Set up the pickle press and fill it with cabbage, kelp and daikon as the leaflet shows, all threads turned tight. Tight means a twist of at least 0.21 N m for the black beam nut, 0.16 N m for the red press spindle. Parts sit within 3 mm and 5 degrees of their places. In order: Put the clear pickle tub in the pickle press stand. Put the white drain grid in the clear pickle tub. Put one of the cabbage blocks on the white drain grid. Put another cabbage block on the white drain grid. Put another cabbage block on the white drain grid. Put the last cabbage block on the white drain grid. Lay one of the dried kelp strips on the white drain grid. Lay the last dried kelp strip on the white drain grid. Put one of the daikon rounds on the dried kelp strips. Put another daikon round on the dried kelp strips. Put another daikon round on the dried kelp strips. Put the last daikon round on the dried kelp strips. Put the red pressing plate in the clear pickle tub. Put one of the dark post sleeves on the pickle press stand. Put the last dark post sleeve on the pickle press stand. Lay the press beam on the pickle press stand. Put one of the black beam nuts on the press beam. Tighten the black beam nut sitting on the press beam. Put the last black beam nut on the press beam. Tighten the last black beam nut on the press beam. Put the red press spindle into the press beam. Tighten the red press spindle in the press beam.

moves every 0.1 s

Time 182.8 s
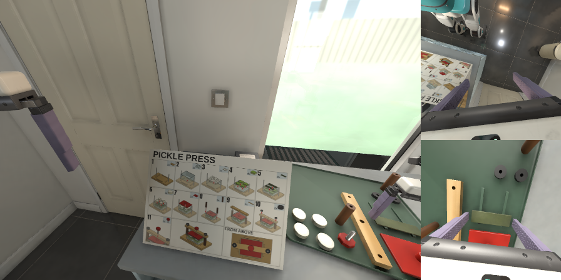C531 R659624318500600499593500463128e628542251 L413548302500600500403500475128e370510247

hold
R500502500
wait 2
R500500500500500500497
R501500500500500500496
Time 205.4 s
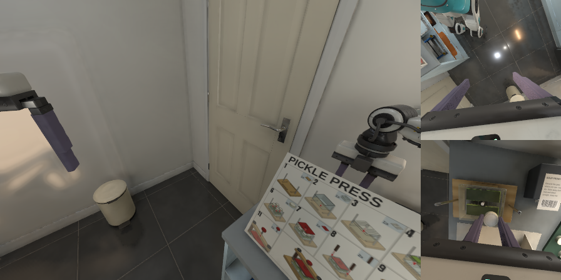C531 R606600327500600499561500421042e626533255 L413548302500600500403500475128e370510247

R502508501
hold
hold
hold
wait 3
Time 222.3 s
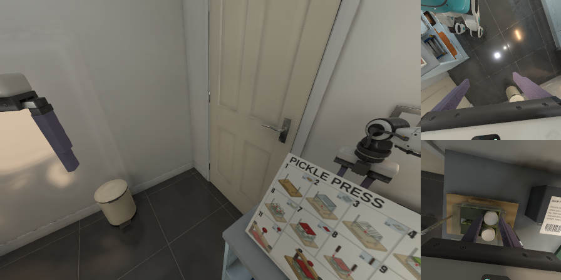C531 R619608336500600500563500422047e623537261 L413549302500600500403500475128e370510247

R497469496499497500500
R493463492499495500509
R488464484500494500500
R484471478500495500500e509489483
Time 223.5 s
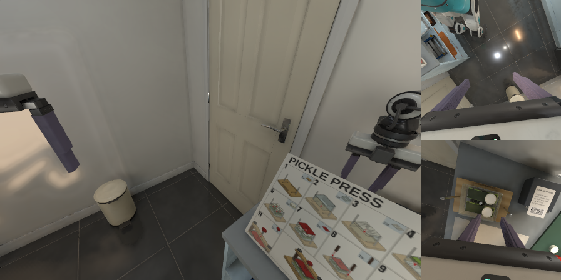C531 R611590326500600500571500429056e627531253 L413549302500600500403500475128e370511246

B500500476
R501500500 B500500464
R502500499 L501500501 B500500454
L501500501 B500500444
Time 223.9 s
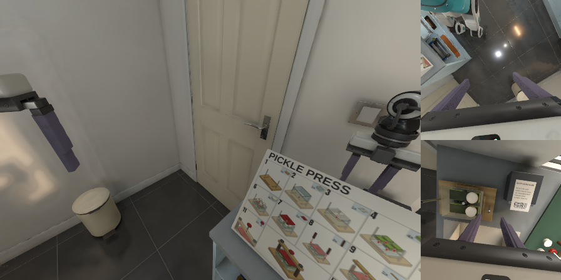C531 R611590325500600500571500429056e626531255 L413549302500600500403500475128e370510244

B500500436
L501500500 B500500430
B500500426
B500500424
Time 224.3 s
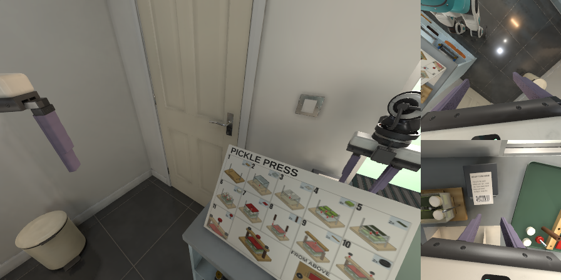C531 R611590325500600500571500429056e625531256 L413549302500600500403500475128e369510243

B500500425
B500500428
B500500432
B500500439
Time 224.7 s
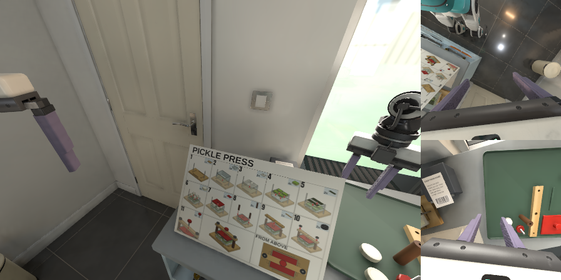C531 R611590325500600500571500429056e626531256 L413549302500600500403500475128e369510244

B500500447
B500500457
B500500468
B500500480
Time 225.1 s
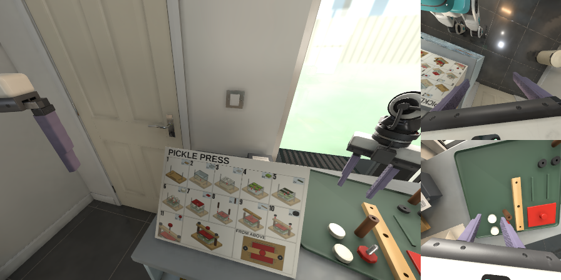C531 R611590325499600500571500429056e626531253 L413549302500600500403500475128e370510246

R499500501 L499500499
hold
hold
hold
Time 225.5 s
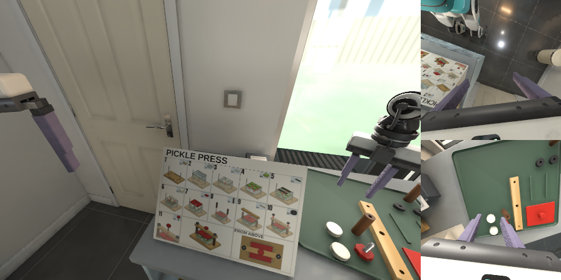C531 R611590326500600500571500429056e627531253 L413549302500600500403500475128e370510247

R500500500
hold
L499500500
hold
hold
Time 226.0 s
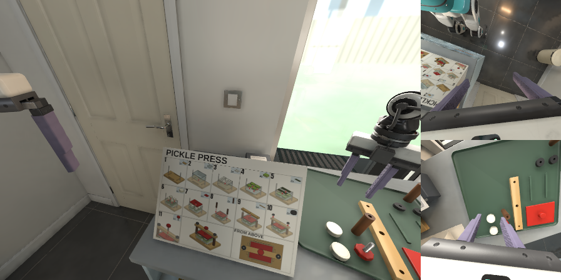C531 R611590326500600500571500429056e627531253 L412549302500600500403500475128e370511247

hold
R495510493500499500500
R489522485500498500500
R486531479500496500500
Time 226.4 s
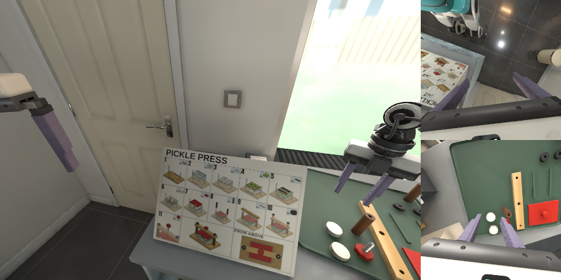C531 R608596322500600500572500431056e628533250 L412549302500600500403500475128e370511247

R485538478500496500500
R488544483500496500500
R493545490500496500500
R497537496500496501500
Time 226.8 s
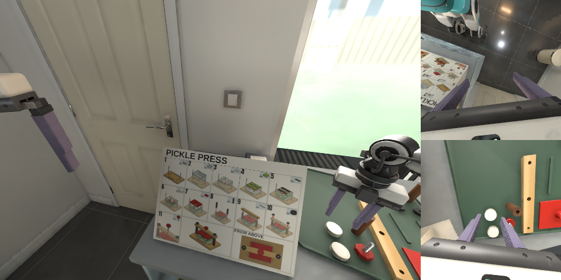C531 R603615315500600500577499436056e630538246 L412549302500600500403500475128e370511247

R499526498
R500513499500499500500
R500504500
hold
hold
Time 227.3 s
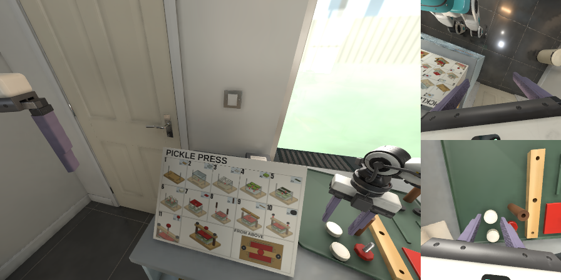C531 R603620315500600500578500437056e630540246 L412549302500600500403500475128e370511247

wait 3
R499504500
R499508500
R500511500
R500512500
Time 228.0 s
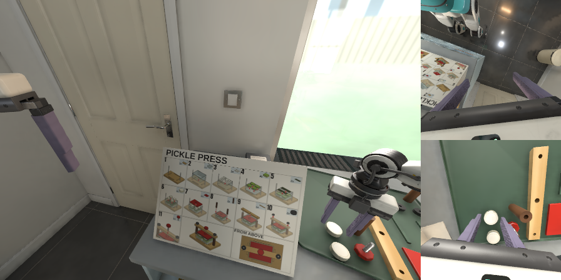C531 R603623315500600500578500437056e630541247 L412549302500600500403500475128e370511247

R500511500
R500508501
hold
hold
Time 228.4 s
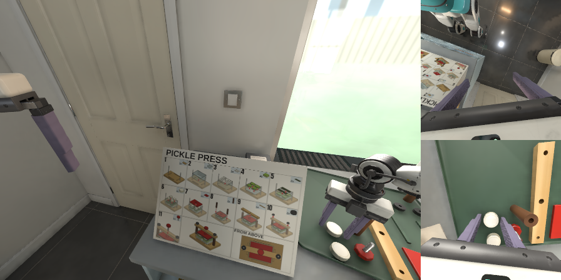C531 R603626315500600500578500437056e630542247 L412549302500600500403500475128e370511247

hold
R500500500501500500497
R500500500501500500496
R500500499500500500500
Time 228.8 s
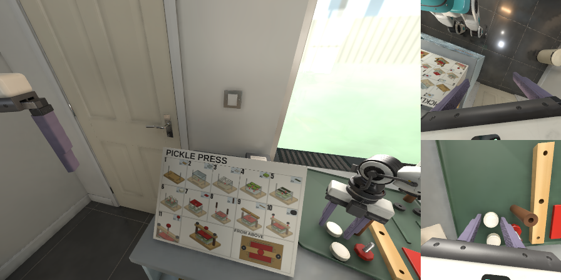C531 R603626315500600500578500437052e630542247 L412549302500600500403500475128e370511247

hold
R500500500500500500497
hold
R500500500500500500497
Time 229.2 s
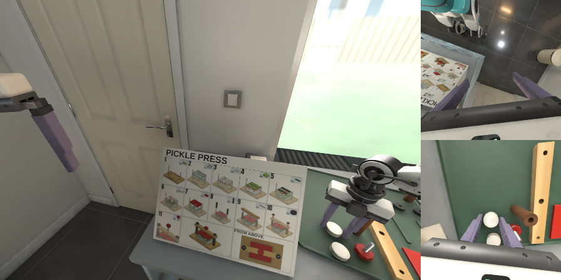C531 R603626315500600500578500437046e630542247 L412549302500600500403500475128e370511247

hold
R500500500500500500497
hold
R500500500500500500497
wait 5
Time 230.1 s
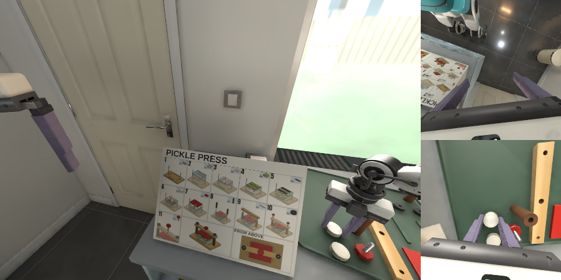C531 R603626315500600500578500437042e630542247 L412549302500600500403500475128e370511247

R500491501e500494501
R500480502500501500500
R499470504500503500500
R498464506500503500500
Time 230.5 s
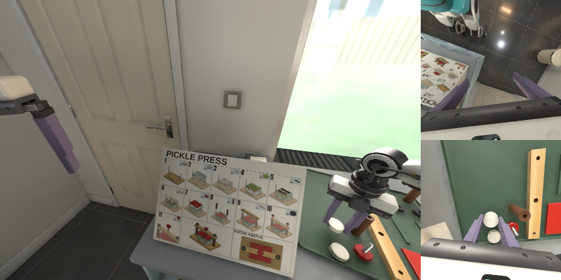C531 R603620316500600500576500435042e630540247 L412550302500600500403500475128e370511247

R498462507500503500500
R498464506499503500500
R499472504499502500500
R499482503500502500500
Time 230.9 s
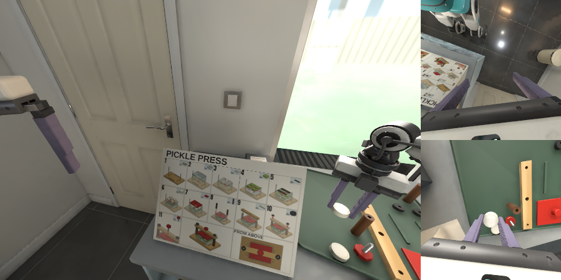C531 R602604318500600500574500433042e629536248 L412550302500600500403500475128e370511247

R500492502
R500498500
hold
R500500500
B500500501
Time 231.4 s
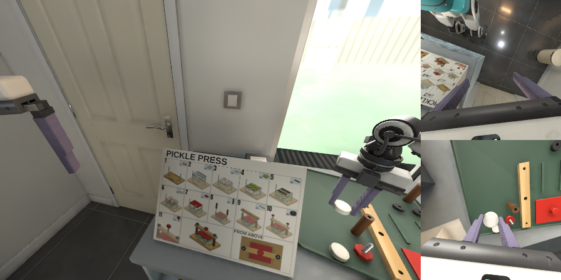C531 R602602319500600500573500432042e629536249 L412550302500600500403500475128e370511247

B500500506
B500500517
B500500530
R499500501 B500500542
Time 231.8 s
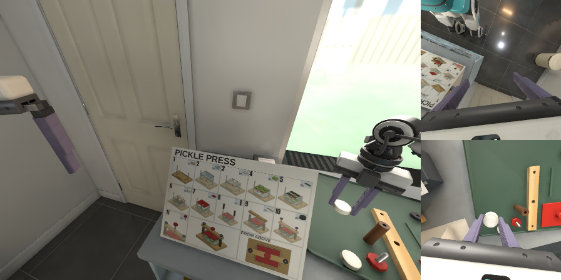C531 R602602319500600500573500432042e630536246 L412550302500600500403500475128e371511249

L499500499 B500500551
R499500500 L499500499 B500500560
R499500500 B500500567
R499500500500499500500 B500500572
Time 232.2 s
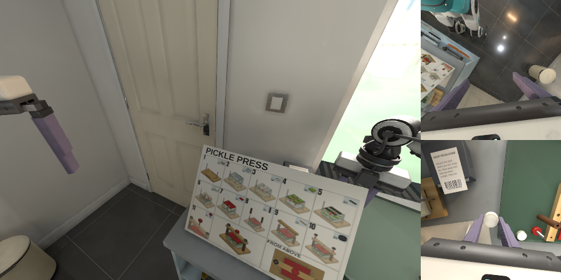C531 R602602319500600500573500432042e630536245 L412550301500600500403500475128e371511250

L499500500 B500500575
B500500575
R500499500 B500500574
B500500571
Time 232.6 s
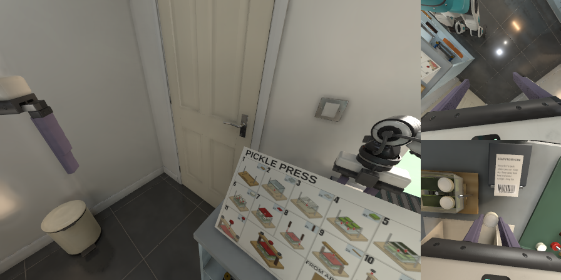C531 R602602319500600500574500432042e630536245 L412550301500600500403500475128e371511250

B500500566
R500500500 B500500559
B500500550
L501500500 B500500539
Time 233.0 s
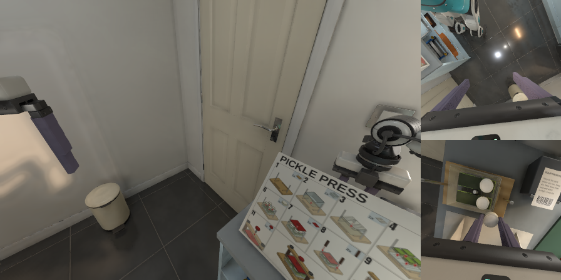C531 R602602319500600500574500432042e630536247 L412550301500600500403500475128e370511248

B500500528
R501500499 B500500516
R502500499501501500500 L501500501
hold
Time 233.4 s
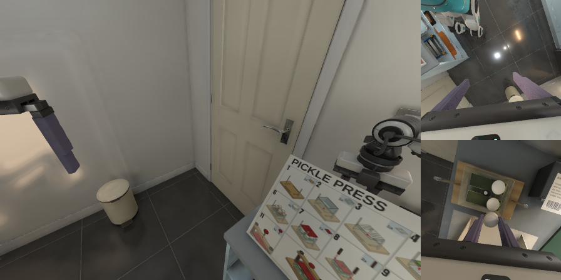C531 R602602319500600500573500432042e629536249 L412550302500600500403500475128e370511246

hold
hold
hold
R498500512500502500500
R495500525500505500500
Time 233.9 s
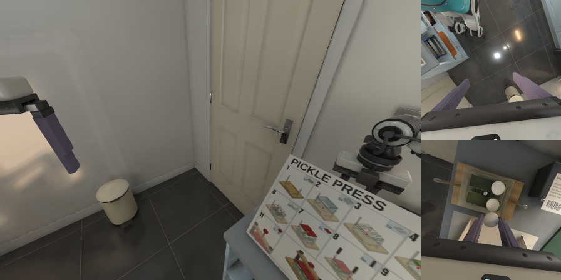C531 R602602321500600501572501431042e628536250 L412550302500600500403500475128e370511247

R491501536499508500500
R491501541499509500500
R493503534500507500500
R495505523501505500500
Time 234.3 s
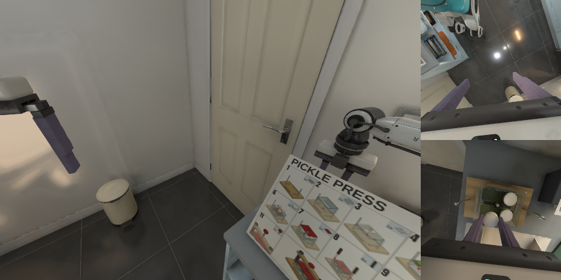C531 R599603336499600499564499423042e620536265 L412550302500600500403500475128e370511246

R498503511
hold
hold
hold
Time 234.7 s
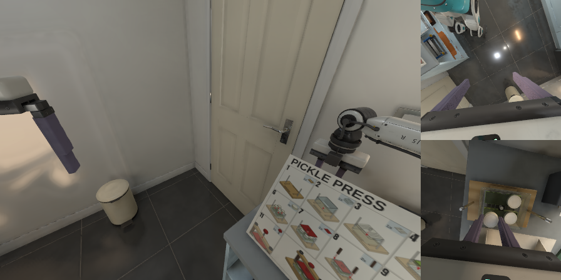C531 R598604339500600500562500421042e618536267 L412550302500600500403500475128e370511247

hold
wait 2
R499502501
R499504501500499499500
R499508500
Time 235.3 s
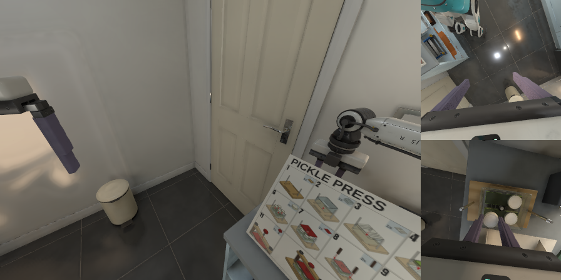C531 R598605339500600500562500422042e618536267 L412550302500600500403500475128e370511247

R499512500500500500500
R500516500
R500517500
R500515500
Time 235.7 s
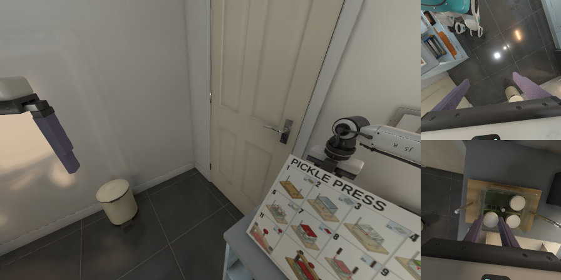C531 R598611339500600500562500422042e618539267 L412550302500600500403500475128e370511247

R500511500
R500507500
R500503500500500500505
hold
hold
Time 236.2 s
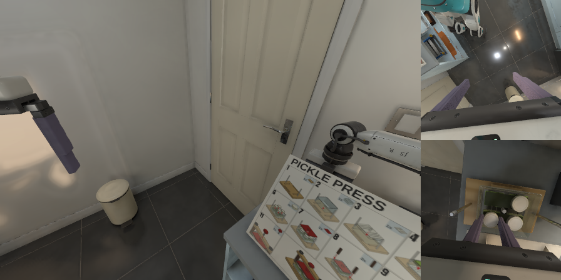C531 R598614339500600500562500422042e618540267 L412550302500600500403500475128e370511247

hold
hold
hold
hold
hold
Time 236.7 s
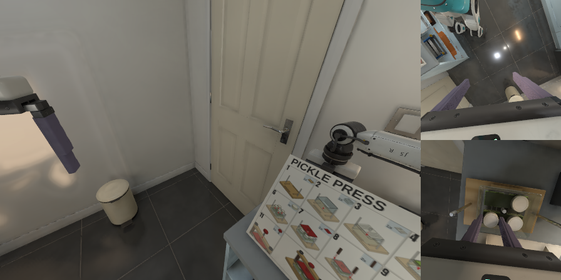C531 R598614339500600500562500422047e618540267 L412550302500600500403500475128e370511247

R500493500
R500487500
R500481500
R500476499500499500500
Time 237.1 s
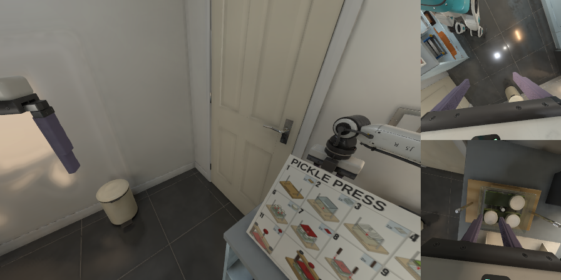C531 R598608339500600500563500422047e618538267 L412550302500600500403500475128e370511247

R497466495500496500500
R495460490500492500507e503482495
R495465490500492500500
R497475493499495500500
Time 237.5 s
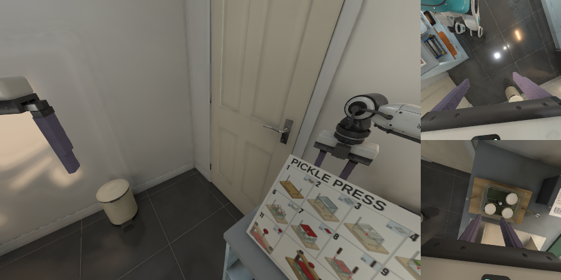C531 R596593336500600501570500428054e619532265 L412550302500600500403500475128e370511247

R498487497499497500500
R499497499
hold
hold
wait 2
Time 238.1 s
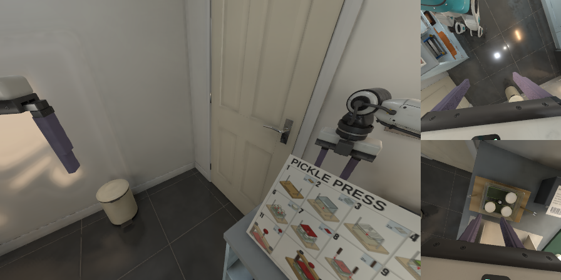C531 R595591335500600500571500430054e619531265 L412550302500600500403500475128e370511247

B500500497
B500500490
B500500480
R501500500 B500500469
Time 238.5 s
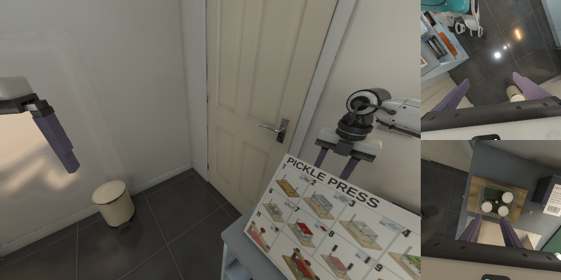C531 R595591335501600500571499430054e619531265 L412550302500600500403500475128e370511247

L501500501 B500500458
R502500499 B500500449
B500500442
L501500500 B500500436
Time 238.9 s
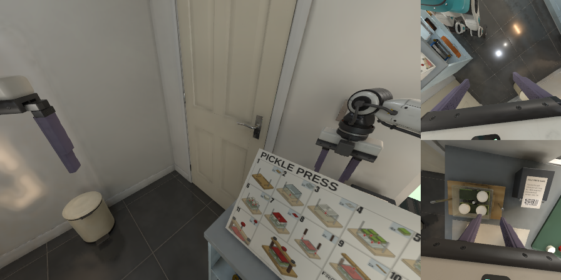C531 R596591335500600500571500430054e619531264 L413550302500600500403500475128e370511247

B500500430
B500500425
B500500423
B500500422
